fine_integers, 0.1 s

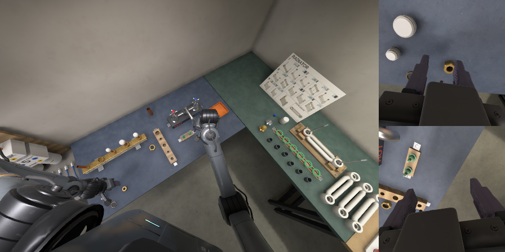R 462 33 231, 0 0 -100, 0 -100 0, 94. L -6 426 75, 0 0 -100, 77 -64 0, 44. Base. Head 22 69. Camera 212 21 944, 34 14 -93, 37 -93 0
46224,3268,23150,31414,-6,1,9400,-585,42642,7491,-28413,-13349,-43,4437,0,0,0,3824,11992

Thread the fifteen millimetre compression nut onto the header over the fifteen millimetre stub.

46202,3288,23159,31417,-5,2,9400,-872,39357,5619,-28455,-13248,-50,4494,1,3,-3,3845,11991
